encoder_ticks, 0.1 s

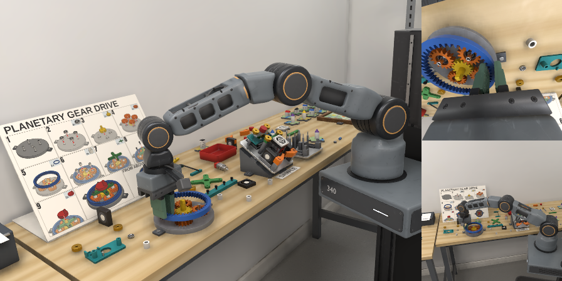R joints 8 60 48 0 72 61, 675 -83 52, 0 0 -100, 93 37 0, 14. Torso joints 475. Base. Camera 951 747 482, -43 -86 -29, -88 46 -7
2135,2736,2594,2047,2862,2741,14,475,0,0,2048

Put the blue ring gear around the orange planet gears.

2136,2738,2597,2046,2857,2741,6,475,0,0,2048
